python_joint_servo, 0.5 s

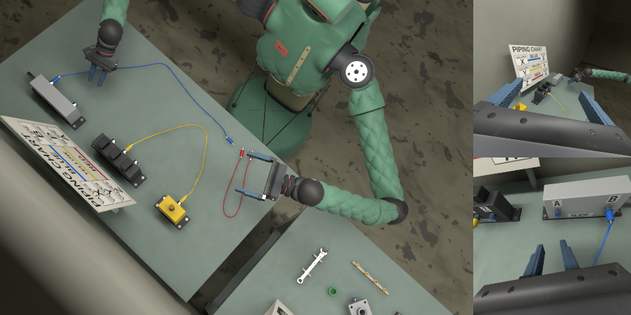R joints 114 88 -114 122 -111 51 33, 712 -516 99, 68 10 -73, 15 -99 0, 31. L joints 58 56 -30 121 -71 42 -17, 695 169 381, 36 -93 -7, -93 -36 -3, 110. Torso joints 578. Camera 1049 239 1634, -28 -9 -95, -62 77 11
right.servo_j([1.992, 1.531, -1.988, 2.122, -1.943, 0.891, 0.574])
right.gripper.move(0.031)
left.servo_j([1.008, 0.973, -0.527, 2.118, -1.236, 0.729, -0.298])
left.gripper.move(0.110)
torso.move(0.578)

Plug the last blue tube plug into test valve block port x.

right.servo_j([2.045, 1.476, -2.053, 2.270, -1.767, 0.808, 0.323])
left.servo_j([1.006, 0.971, -0.525, 2.118, -1.238, 0.730, -0.297])
